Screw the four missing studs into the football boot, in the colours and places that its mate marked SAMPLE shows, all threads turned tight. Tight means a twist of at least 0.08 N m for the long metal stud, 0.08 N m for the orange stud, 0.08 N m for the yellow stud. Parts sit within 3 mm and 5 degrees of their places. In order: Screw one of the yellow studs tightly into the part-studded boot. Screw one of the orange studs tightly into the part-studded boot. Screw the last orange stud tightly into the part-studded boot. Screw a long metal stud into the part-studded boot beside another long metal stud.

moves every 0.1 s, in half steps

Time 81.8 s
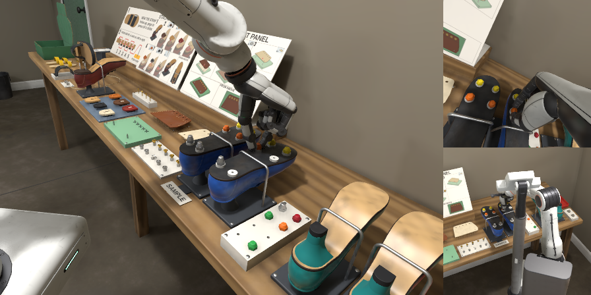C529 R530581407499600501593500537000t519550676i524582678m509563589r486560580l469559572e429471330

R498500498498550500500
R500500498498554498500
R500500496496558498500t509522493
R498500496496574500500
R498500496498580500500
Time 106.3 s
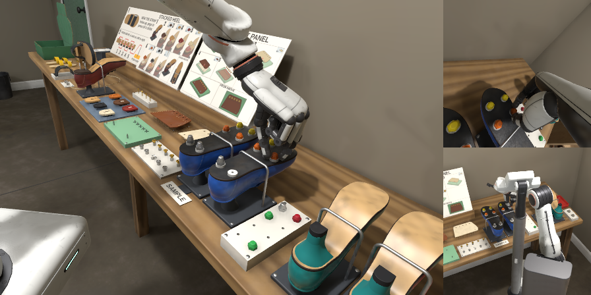C529 R539581396500600500593500463002t513550676i525583678m509564589r485561579l469560572e436475338

R496478496t500498500i500501500
R496480498t500497500i499501500
R498490500t503496500i499503500m500498504r500498503l501498503
Rt505497501i498503500m500497506r500498505l500498505
Rt506499501m499498511r501496507l501497508
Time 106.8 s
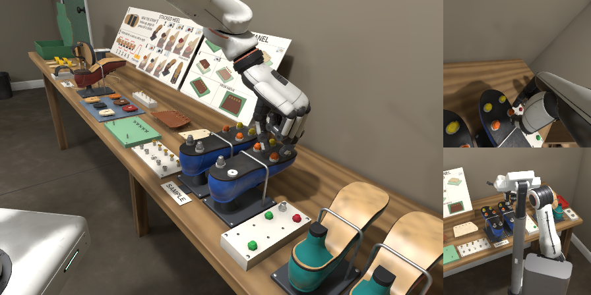C529 R538577395500600500593500462006t516546676i524586678m510562593r485559582l469558575e435475338

Rt505500501m499501507r500498508l500499505
R500484492500486500500t503500500m500500505r500499506l500500504
R503468486500468500500i499500500m500500503r500500506l501500502
R505462476500452500500t501500500m500500503r500500503l501500502
R508472466502444500500m500500503r500500503l501500502
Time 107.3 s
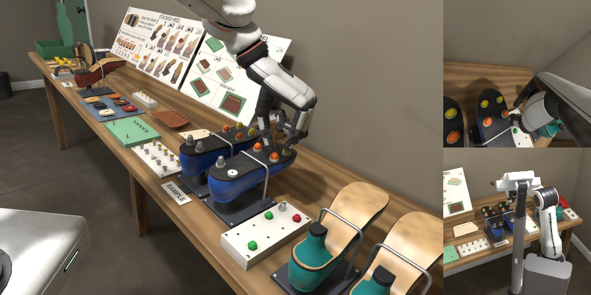C529 R539572392499600499599501488007t521546677i522587678m509562602r486557592l469557582e431472332

R510484462502444500500m500500503l500500502
R510492466502450500500m500500503
R507498470502458500500r500500501l501499501
R507500472502462500500l501499501
R507500472502464498500
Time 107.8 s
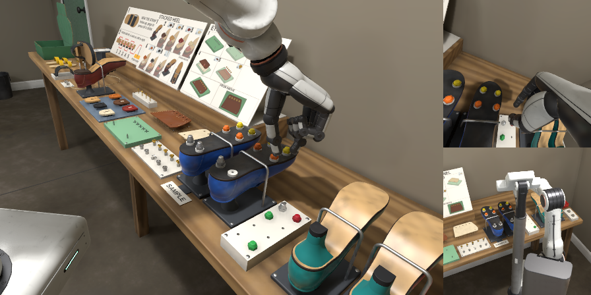C529 R542571384499600499595501531007t521546677i522587678m509562605r486557594l470556584e428470324

R505506474502464500500
R505512478502466500500l500500501
R507512478502466500500
R505514480502466500500
R503518484502464500500
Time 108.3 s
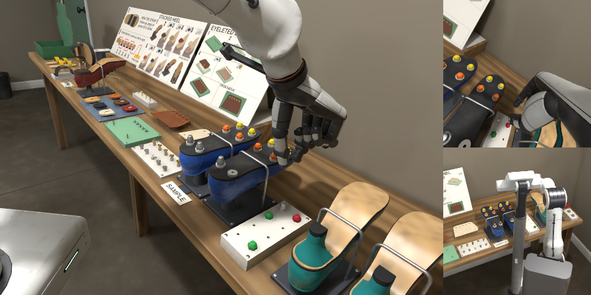C529 R544574379500600499582501557007t521546677i522587678m509562605r486557594l469556585e431470322

R501524488502462502500
R500526492504460502500
R500532494504456500500
R500548494502450500500
R498564498502456502500
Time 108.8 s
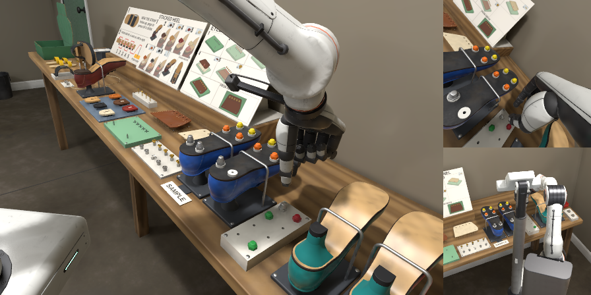C529 R544583378501600499552500585007t521546677i522587678m509562605r486557594l469556585e441474322

R498576498502478502500
R496574498
R496558498
R496536498
R496516498
